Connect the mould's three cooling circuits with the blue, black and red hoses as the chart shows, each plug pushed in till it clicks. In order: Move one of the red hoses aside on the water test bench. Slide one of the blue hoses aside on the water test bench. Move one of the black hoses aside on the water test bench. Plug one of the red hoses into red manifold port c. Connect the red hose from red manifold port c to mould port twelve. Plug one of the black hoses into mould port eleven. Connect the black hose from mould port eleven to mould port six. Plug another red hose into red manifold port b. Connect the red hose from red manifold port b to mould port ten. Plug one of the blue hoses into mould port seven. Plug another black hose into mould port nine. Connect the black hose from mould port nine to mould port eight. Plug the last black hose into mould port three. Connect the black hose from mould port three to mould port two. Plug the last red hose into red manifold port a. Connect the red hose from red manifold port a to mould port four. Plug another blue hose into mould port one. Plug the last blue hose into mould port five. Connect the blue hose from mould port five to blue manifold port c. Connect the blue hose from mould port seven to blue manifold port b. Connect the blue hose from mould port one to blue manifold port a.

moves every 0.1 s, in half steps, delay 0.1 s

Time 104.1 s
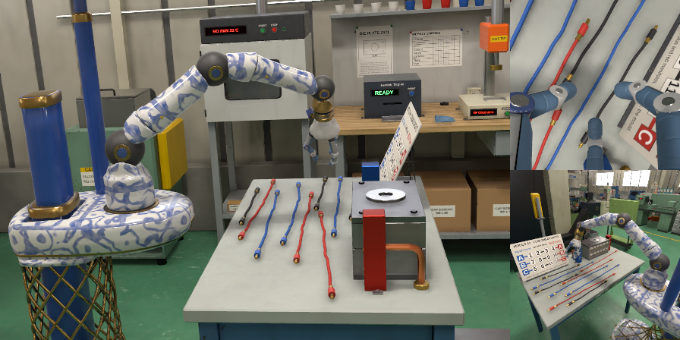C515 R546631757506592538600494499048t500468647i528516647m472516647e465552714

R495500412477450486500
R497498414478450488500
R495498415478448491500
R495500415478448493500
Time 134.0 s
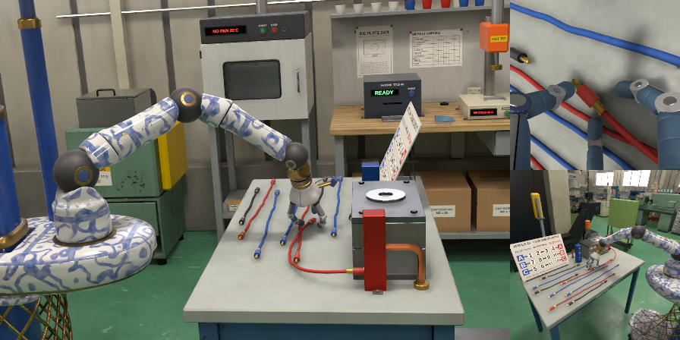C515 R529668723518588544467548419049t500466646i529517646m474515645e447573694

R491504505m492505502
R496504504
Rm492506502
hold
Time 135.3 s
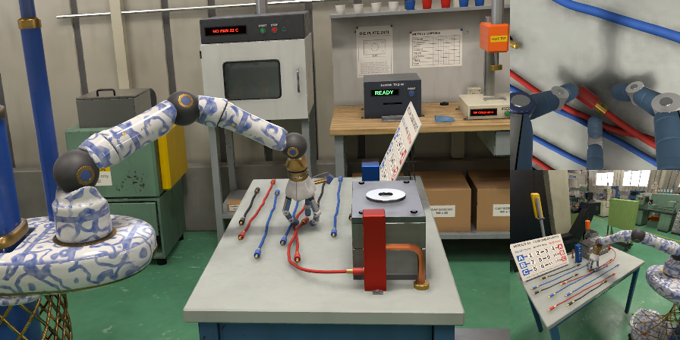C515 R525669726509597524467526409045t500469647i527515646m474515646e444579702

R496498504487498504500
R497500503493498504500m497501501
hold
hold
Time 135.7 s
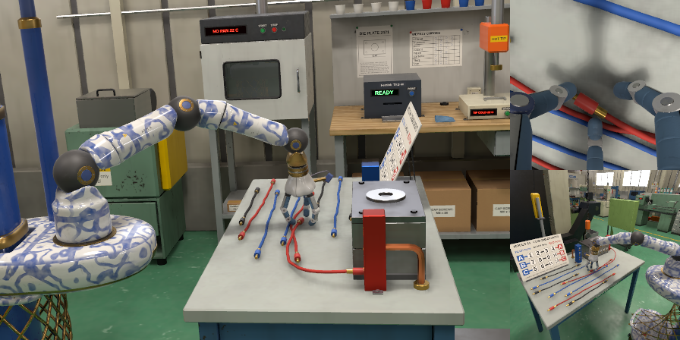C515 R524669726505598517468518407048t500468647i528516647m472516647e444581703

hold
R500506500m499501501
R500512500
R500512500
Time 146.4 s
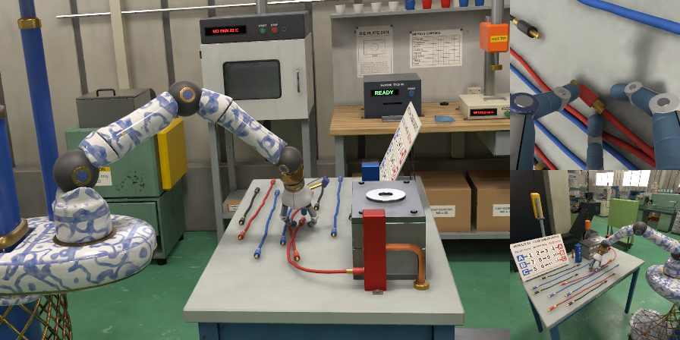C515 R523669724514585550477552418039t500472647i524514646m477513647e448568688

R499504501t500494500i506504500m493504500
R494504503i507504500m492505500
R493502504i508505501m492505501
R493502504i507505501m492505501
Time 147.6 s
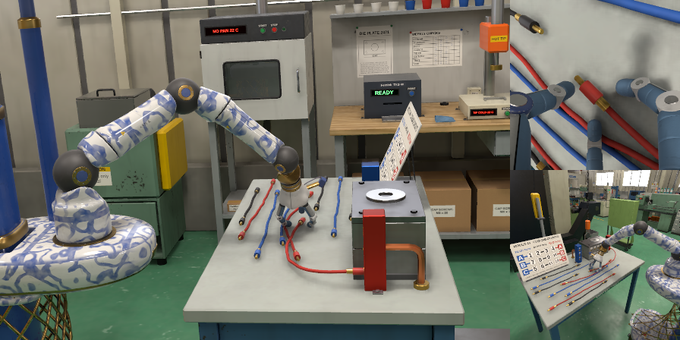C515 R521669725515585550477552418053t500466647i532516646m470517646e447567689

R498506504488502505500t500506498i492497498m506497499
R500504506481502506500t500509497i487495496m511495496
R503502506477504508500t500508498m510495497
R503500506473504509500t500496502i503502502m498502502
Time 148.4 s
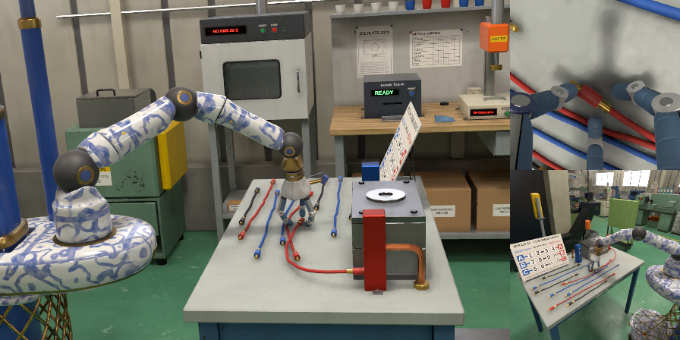C515 R521669726507597523469524408046t500469647i527516646m473515647e443576701

R501498501490502504500
R500500500
hold
hold
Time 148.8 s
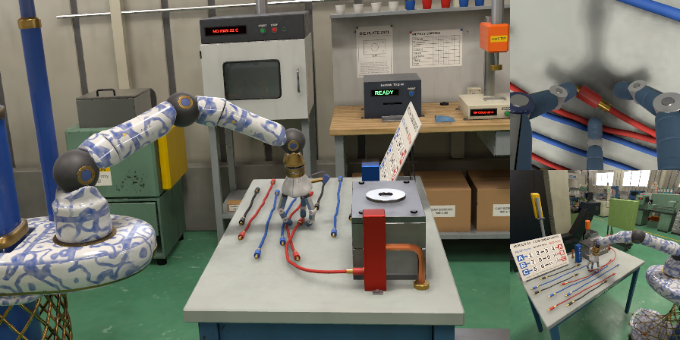C515 R521669726505598517468518407048t500468647i528516646m472516647e443578703

hold
hold
R499502499
R496508498
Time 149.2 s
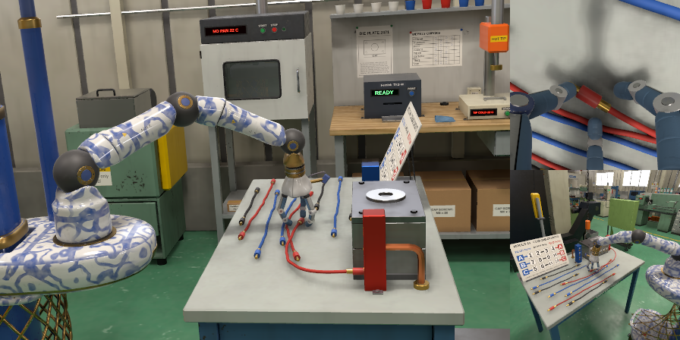C515 R521670726505598517468518407048t500468647i528516646m472516647e443578702

R496512498
hold
R499510499
R500508500m498503501
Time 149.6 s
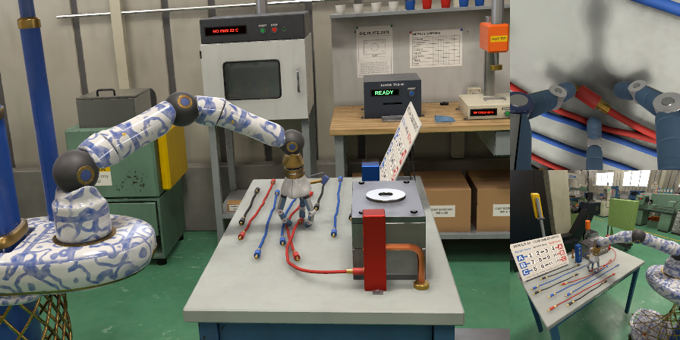C515 R521670726505598517468518407047t500467647i528516646m474514646e443577702

hold
hold
Rt500501500m497504502
hold
hold
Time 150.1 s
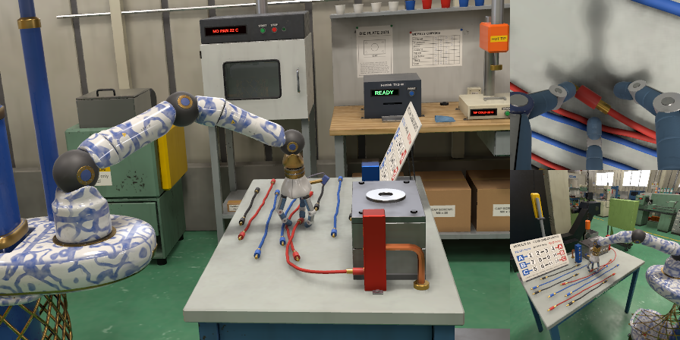C515 R521670726505598517468518407047t500468647i528516646m474514646e443577702

Rm497505502
Rt500501500m496505502
hold
Rm496506502
hold
Rm495506502
R499508499t500506500i496497500m503500501
R499508499503500497500t500511500i491495500m508496501
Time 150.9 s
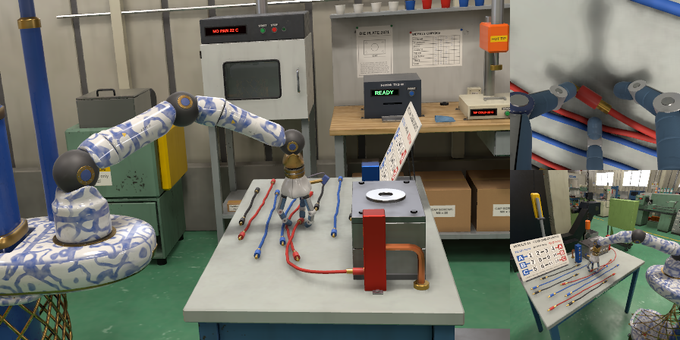C515 R521670726505598517468518407046t500468647i528516646m474515646e443577702

R499508499504500496500t500512500i490494500m510495501
R500510497504500496500t500513500i490494500m511494500
R501510499504500496500t500513500i489494500m501500499
R501510499506500497500t500505499i496498499m504499498
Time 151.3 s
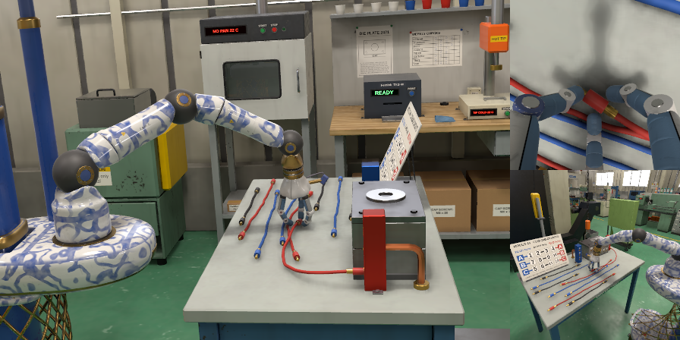C515 R520670726507598521468522408025t500480647i517510647m480510647e443575701

R500510500506500497500t500505497i494497497m509497497
R499510499504500496500t500505497i493496496m513494497
R499506499504502496500
R499504499504500499500
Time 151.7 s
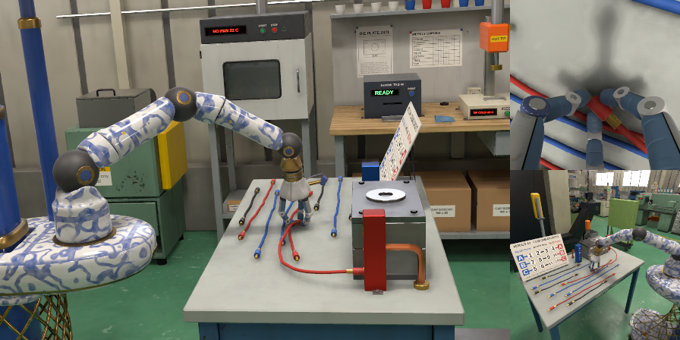C515 R520670726509596525468527409016t500485646i513507645m484508646e443573700

R500506497507500499500t500506498m509496496
R500504497512500495500i492496496m510495495
R500504497517500492500t500507497i491496496m511495495
R499502496523500492500t500508496i490496495m511495495
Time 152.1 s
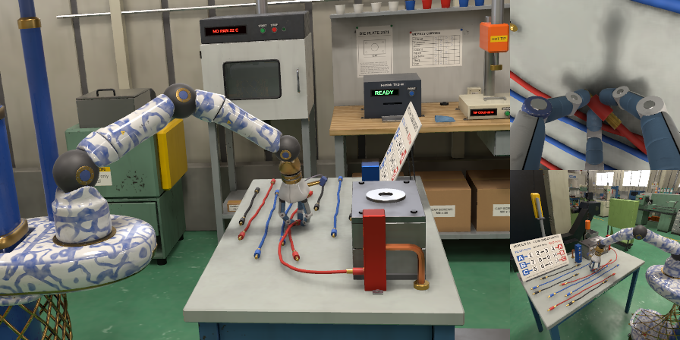C515 R520670726512594532469535411015t500486646i513506646m485508646e443569697

R497500494529500493500
R497500494532498490500
R496500496533498489500
R496502496535500487500
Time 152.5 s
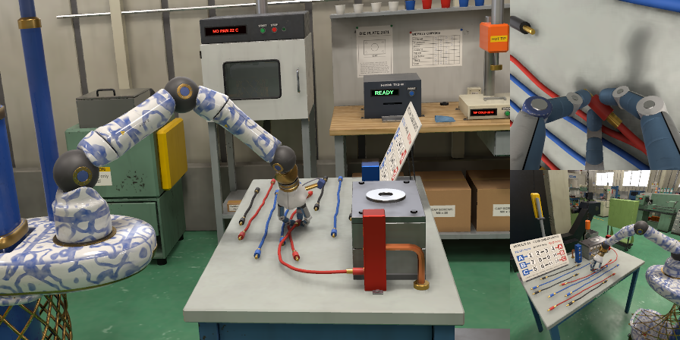C515 R520670725518584552473555421014t500486646i513506646m485508646e447565685

R499502496535500487500
R499504496533500489500e525512447
R497504497534500490500
R497502497536500489500
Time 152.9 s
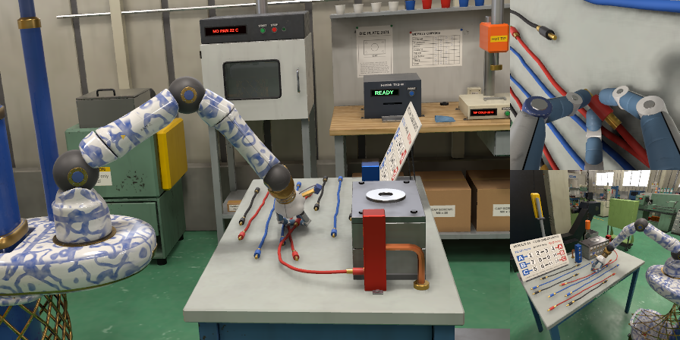C515 R520669724525567570478574437013t500487645i513506645m486505645e452566673

R500502497533500489500
R499500499529500490500t500505498
R499500499522500491500
R499500499516500494500
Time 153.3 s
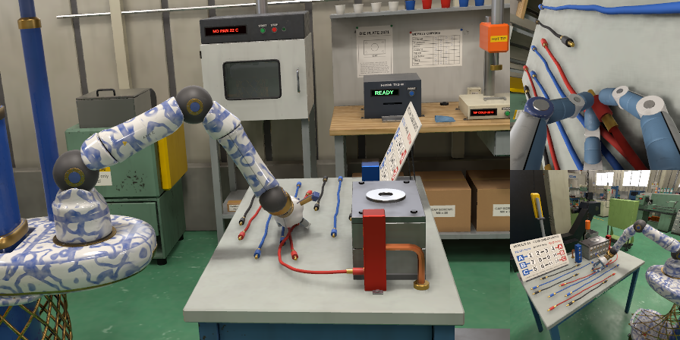C515 R520668724529549582484587454010t500490644i513506645m486504645e457571665

R500500500510500496500
hold
Rm511498496
hold
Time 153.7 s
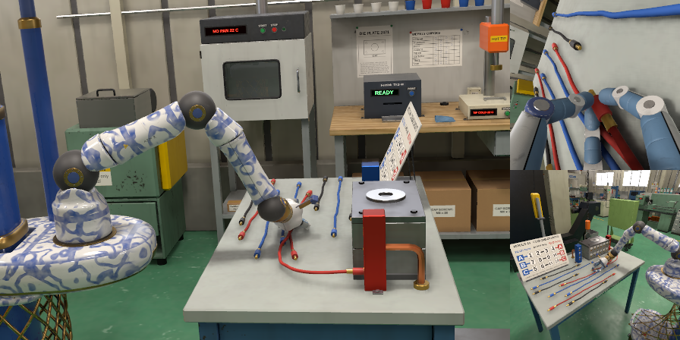C515 R520668724530543585486590459010t500490644i514506645m486504645e457573664

hold
Ri490496495
Rt500501499i492497496m509499496
Rt500492501i501502499m500504499
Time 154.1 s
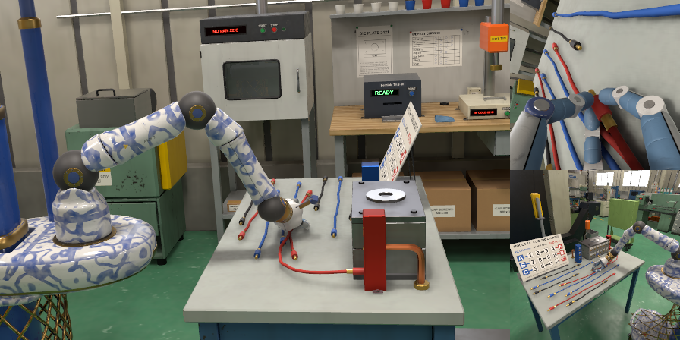C515 R520668724530543585486590459010t500490644i514506645m486504646e457573664

Rt500482502i510508501m490509501
Rt500480502i513510501m487512501
Ri514510501m485513501
R499502499i508505501m485513502
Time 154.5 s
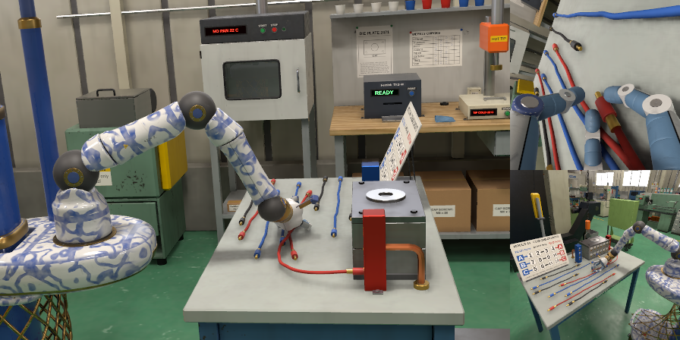C515 R520668724530543585486590460033t500472646i523513646m481507645e457573664

Ri503502500m486514502
Rm488515502
Rm489516502
Rm490516502
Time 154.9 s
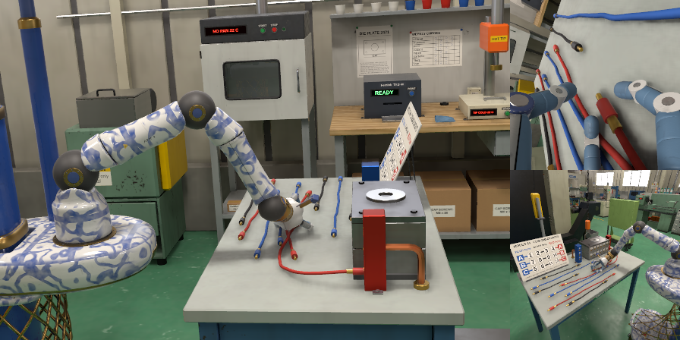C515 R520667724530543585486590460045t500468646i528516646m473510645e457572664

Rm490517502
hold
R497496500m491518503
R497476500m492518503
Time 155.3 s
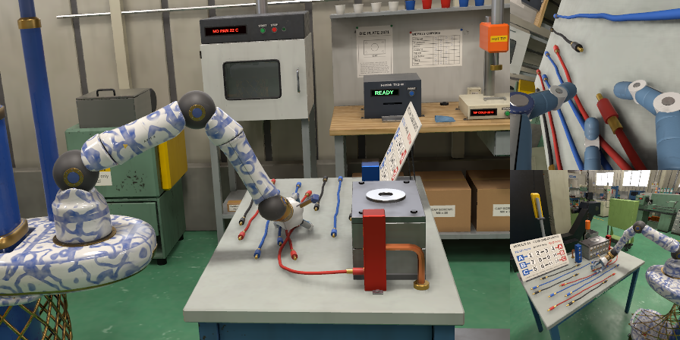C515 R520667724530543585485590460047t500468646i528516646m471512645e457572664

R496470501491498502500m494516502
R497476503480498505500
R498484504471498507500m504494499
R498490504467498511500m507488499
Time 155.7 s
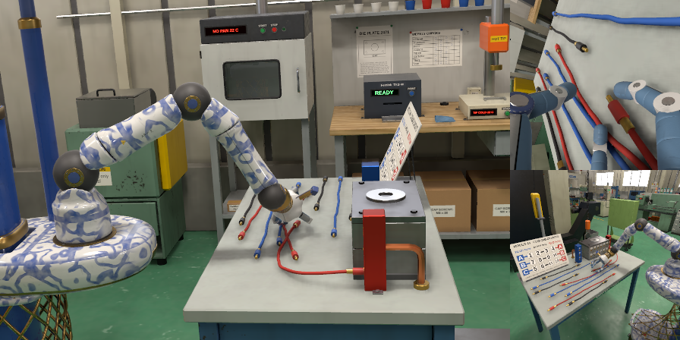C515 R519662724528552581483586451057t500468646i528516646m465530648e452564668

R498494504464498511500m507487499
R500494506464498511500
R500492506464498511500
R500494506464498511500
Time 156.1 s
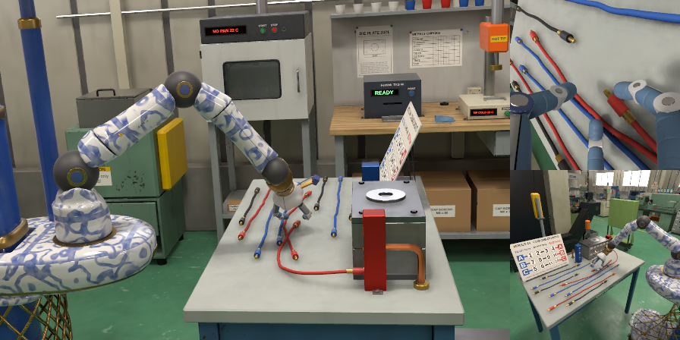C515 R519661725521573565478569431049t500468646i528516646m471517647e447559678

R500494506464498511500
R500494506464498511500
R498496507464498511500
R497496506464498511500
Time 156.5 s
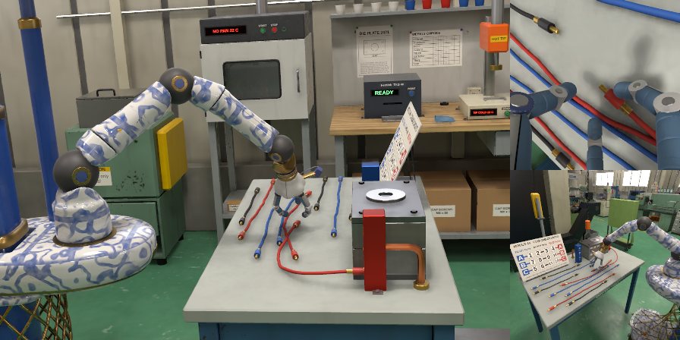C515 R519661725514589544474546415048t500468646i528516646m472516647e442561690

R497496506467498509500
R498498504471498507500
R498498504477498508500
R500498503483498505500
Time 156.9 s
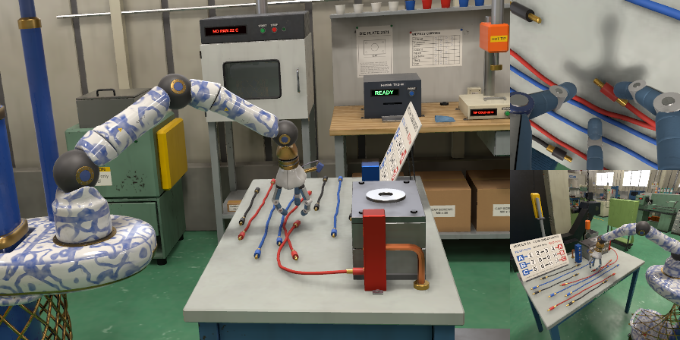C515 R518660726507597523473524407048t500468646i528516646m472516647e441567698

R500500500491500502500
R499500501
hold
hold
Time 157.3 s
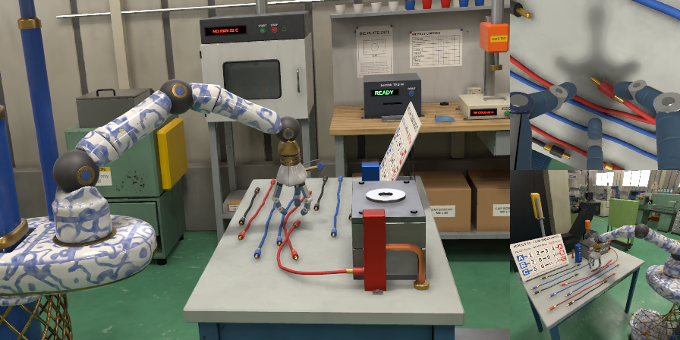C515 R518660726505598518473518405048t500468646i528516646m472516647e441568700

R500500500
R500502497504500499500t500504500i496498500m505497499
R499504490510500496500
R501506483519502494500t500504500m505497500
R501508477527504494500t500501500i499499500m501500500e507470464
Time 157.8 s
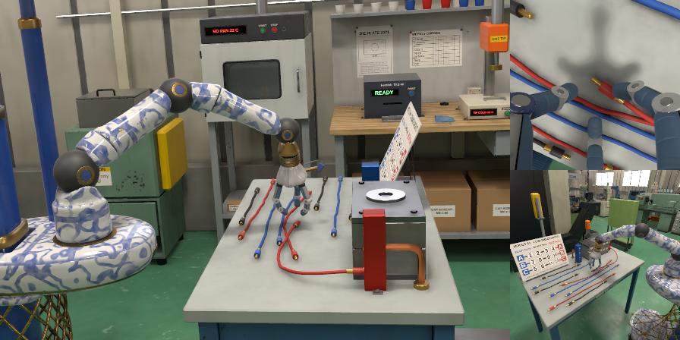C515 R518661725507597523473524407041t500472646i525514646m476514646e441565697

R500510473533504491500t500503499i496497499m504498499e512470451
R500512473534502490500t500501500i499499500m501499500
R500512473532502490500i498499499m503498499
R501514477524504491500t500504499i495497498m506496498
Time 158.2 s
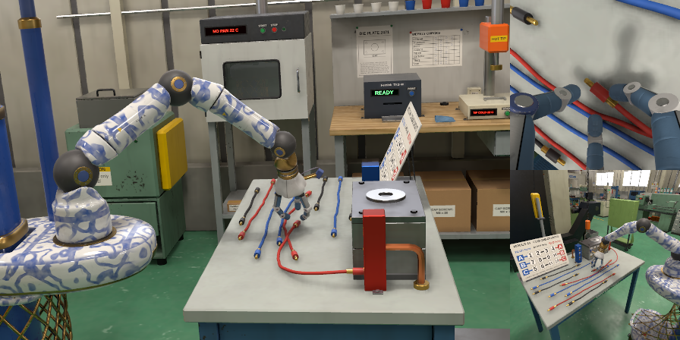C515 R518663720514588545474547416035t500474646i523513646m478513646e444560685

R501518486517502495500t500499500i499500500m501500500
R500522494509500498500t500503499i496498499m503498499
R499516499t500499501i502501502m497502502
R499506499t500502500i499499500m501499500
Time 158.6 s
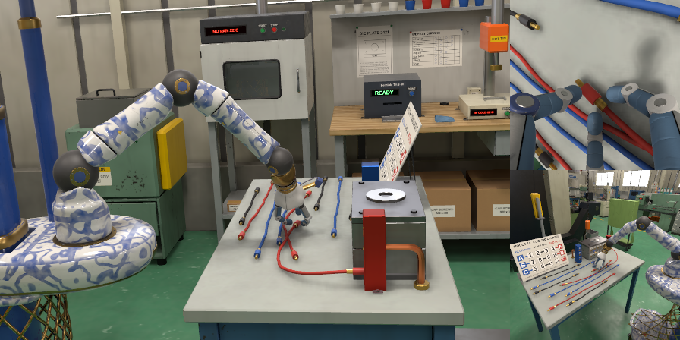C515 R519667718518583553474556421030t500475646i520511645m481511645e447561680

Rt500499501i502501501m497502501
R500500500
hold
R500502500
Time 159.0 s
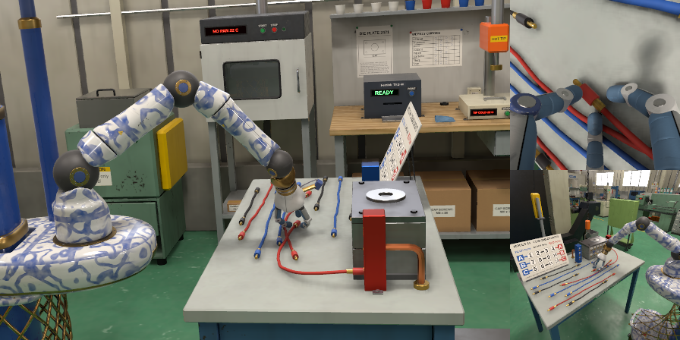C515 R519667717518583553474556421033t500475646i521512646m479512646e447561680

R500506500
R500508500
R500506500
R500504500
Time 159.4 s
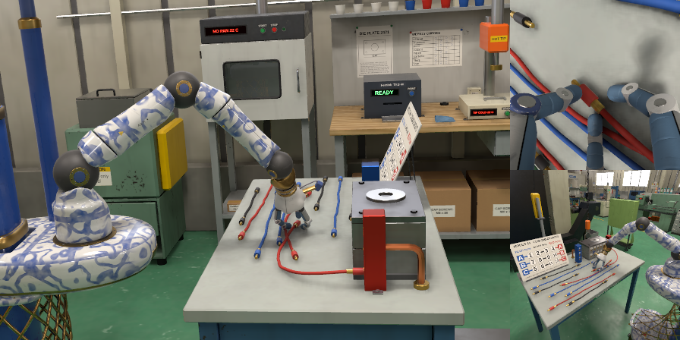C515 R519669717518583553474556421034t500475646i521512646m478513646e448562680

hold
R500502500
R500504500
R499502501t500494500i506504500m494504500
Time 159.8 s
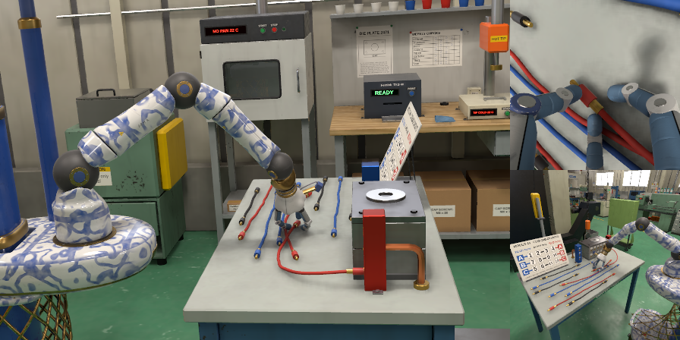C515 R519669717518583553474556421034t500475646i521512646m478512646e448562680

R496502504t500491500i508505500m491507500
R493502507m489508501
R491502508i506504501m489508501
R493504507i505503501m490507502
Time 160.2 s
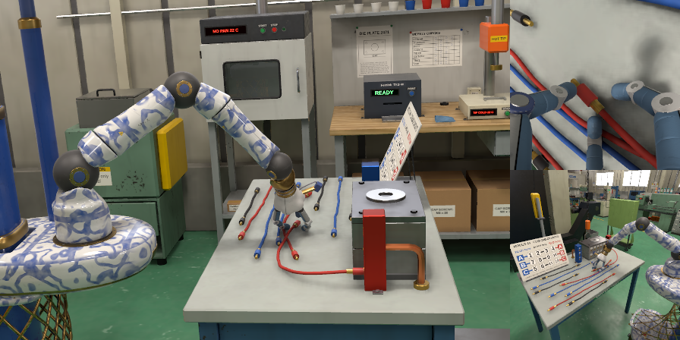C515 R518669718518583553474556421047t500467647i527515646m473515645e447561680

R493504507i504503501
R493504507m493506502
Rm493506502
Ri500503501
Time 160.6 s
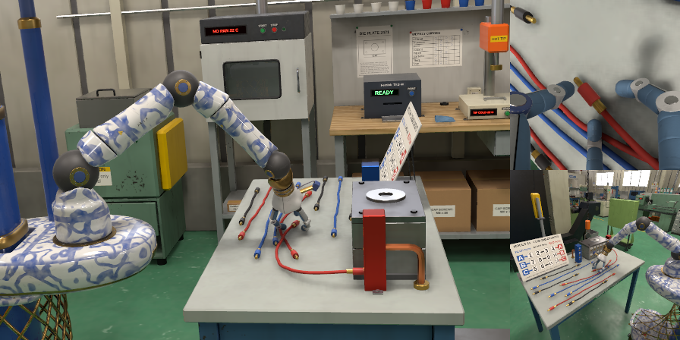C515 R517668719518583553474556421053t500466647i531516646m470517646e447560680

hold
hold
Ri499503501m494506502
R496506504497500503500i499502500m498502501
